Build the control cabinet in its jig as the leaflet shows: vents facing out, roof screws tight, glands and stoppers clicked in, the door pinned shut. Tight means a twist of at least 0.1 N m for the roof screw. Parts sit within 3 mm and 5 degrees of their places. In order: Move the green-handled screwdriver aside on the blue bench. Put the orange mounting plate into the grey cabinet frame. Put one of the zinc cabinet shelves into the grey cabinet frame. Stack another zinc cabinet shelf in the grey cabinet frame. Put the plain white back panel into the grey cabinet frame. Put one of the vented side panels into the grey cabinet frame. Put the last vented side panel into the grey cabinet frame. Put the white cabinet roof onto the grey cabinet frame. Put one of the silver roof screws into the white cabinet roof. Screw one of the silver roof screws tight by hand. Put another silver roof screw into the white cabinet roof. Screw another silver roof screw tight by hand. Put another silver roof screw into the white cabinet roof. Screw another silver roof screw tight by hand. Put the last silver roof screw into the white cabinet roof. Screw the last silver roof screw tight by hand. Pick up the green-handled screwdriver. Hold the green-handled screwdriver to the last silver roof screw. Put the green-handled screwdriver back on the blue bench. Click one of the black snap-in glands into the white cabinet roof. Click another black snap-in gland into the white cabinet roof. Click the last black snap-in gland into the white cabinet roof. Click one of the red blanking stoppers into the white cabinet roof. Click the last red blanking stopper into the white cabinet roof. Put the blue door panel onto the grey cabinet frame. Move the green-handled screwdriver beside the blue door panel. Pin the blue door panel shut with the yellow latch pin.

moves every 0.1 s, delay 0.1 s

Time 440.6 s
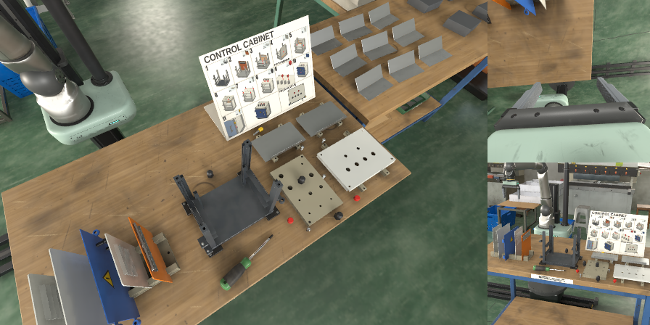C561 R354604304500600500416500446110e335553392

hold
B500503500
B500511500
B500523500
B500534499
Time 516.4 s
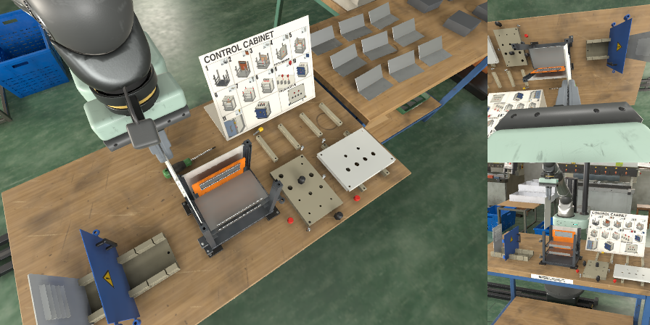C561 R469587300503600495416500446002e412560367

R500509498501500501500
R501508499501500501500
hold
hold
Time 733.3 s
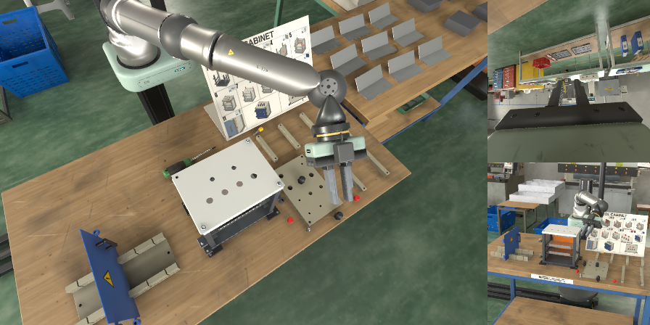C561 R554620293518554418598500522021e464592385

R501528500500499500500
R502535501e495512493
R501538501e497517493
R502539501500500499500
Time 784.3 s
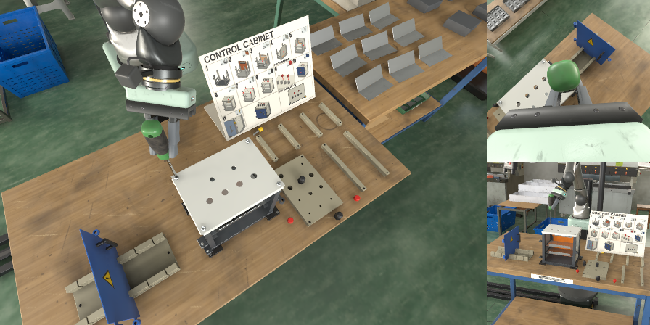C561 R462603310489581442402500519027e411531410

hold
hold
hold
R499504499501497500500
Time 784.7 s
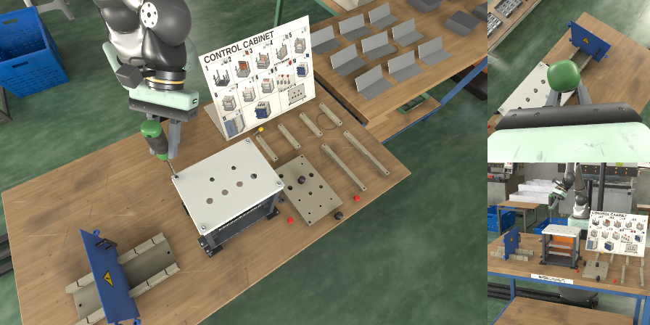C561 R462603310486581443403501525027e412531408

R500503500501491500500
R500497500501490500500
R501491499501491500500
R505488492500487500500
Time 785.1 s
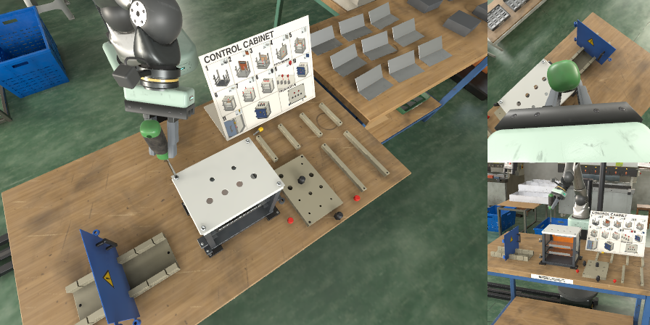C561 R462601310494581442401501512027e409530410

R510490484499482500500
R515495478500476500500
R517499475500472500500
R517500474500470500500e479520466
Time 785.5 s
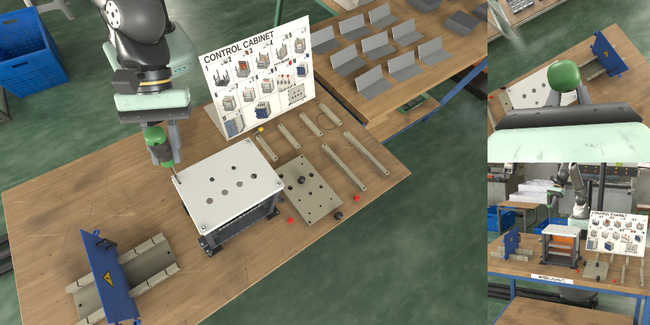C561 R467599302510581443401500483027e406532406

R518501474500469500500e477526460
R517501474500470499500e480532458
R518500475500470499500
R517500476500470500500
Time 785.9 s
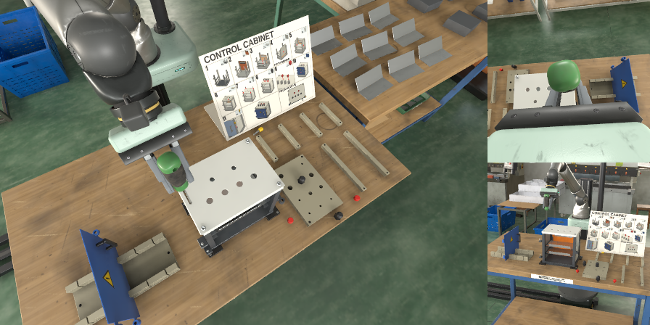C561 R475599291535582454419501441027e397543390

R516501477499471500500
R512501482499477499500
R508501487500484499500
R504500494500492500500
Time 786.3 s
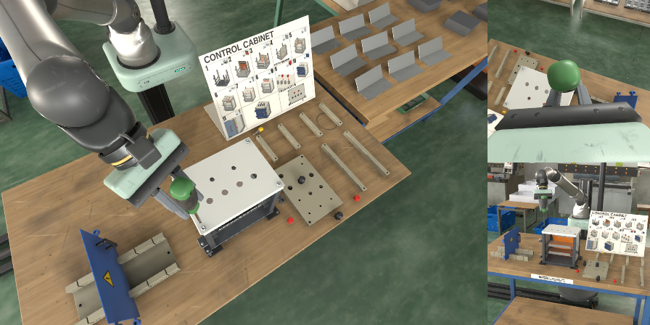C561 R481599282550581470448501415027e398561373

hold
R500499501499500500500
R500500500
hold
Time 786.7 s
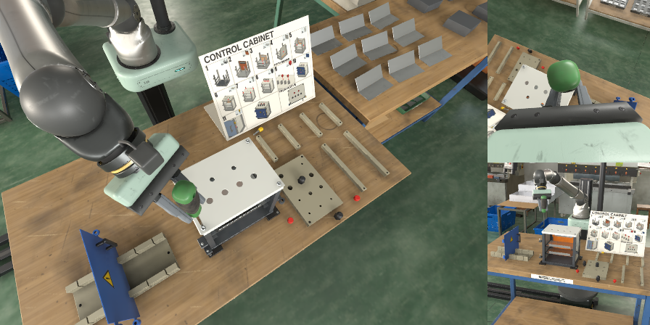C561 R481599281552581472452501412027e400565371

hold
hold
R500503499
R500507499500499501500
R500508499
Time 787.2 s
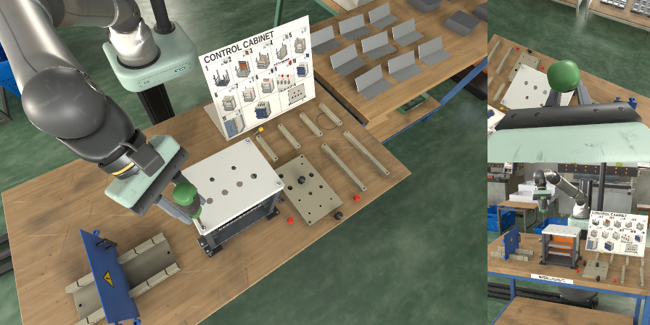C561 R481600281551581472452501412027e400565371

R501507499
R500506500
R500505500500501500500
R499504499500506500500
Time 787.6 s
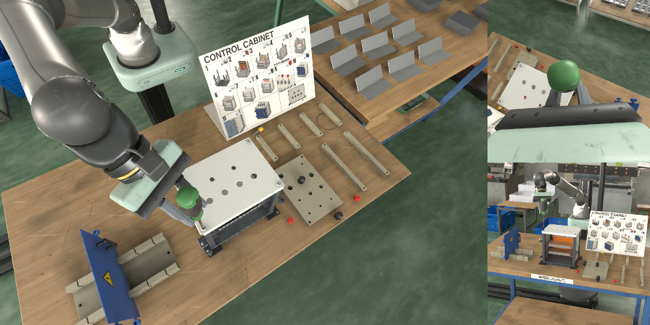C561 R482603281551581472452500412027e400566370

R500504499500511501500
R500504499500514501500
R500504499500515501500
R500504499500516500500
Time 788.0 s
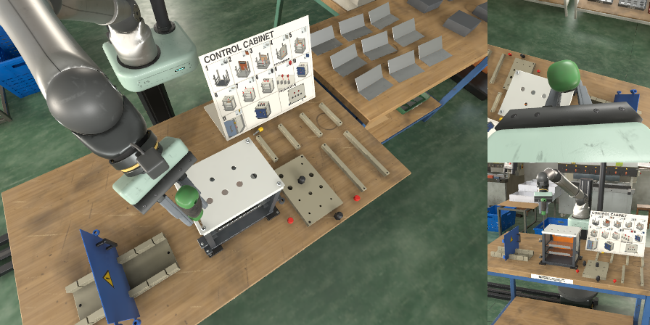C561 R482603280545581463436500423027e400560374

R500504499500517501500e507488509
R500504499501517501500e509490508
R499504499501516500500
R499504499501515500500
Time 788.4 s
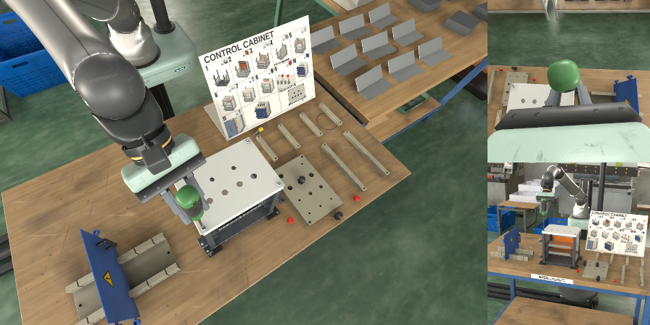C561 R481603280535581453420500440027e404555378

R500504499501514501500
R500504499501509501500
hold
hold
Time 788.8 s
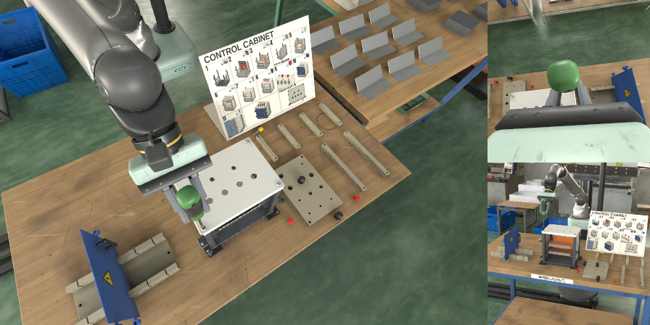C561 R482603280529581449413500450027e407553380

hold
R500504499500496500500
R500503500500491500500
R500498499501490500500
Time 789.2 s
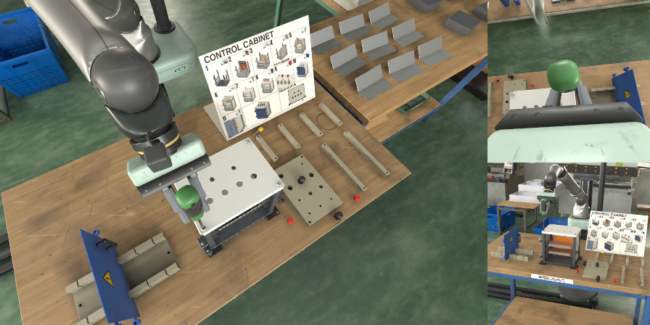C561 R481603280532581451416500446027e406553380

R501492500501492501500
R507488505500495500500
R515488511499497500500
R527493518500497500500
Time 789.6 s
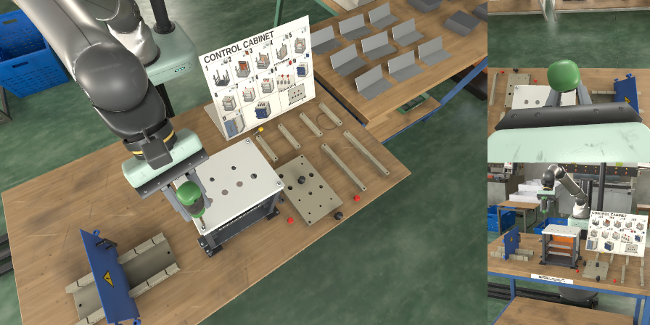C561 R483599282536581455421500438027e405555378

R536499524500496500500
R541501527500496500500
R542500528500496500500e518499504
R542500528500495500500
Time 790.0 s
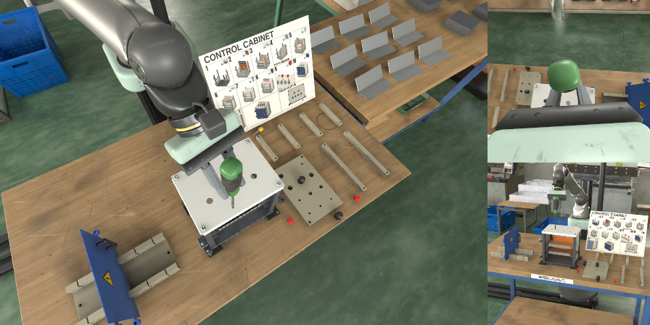C561 R502599293539581457426500433027e414553381

R541501528500495500500
R539500527500496500500
R535500523500496500500
R526500517500497499500
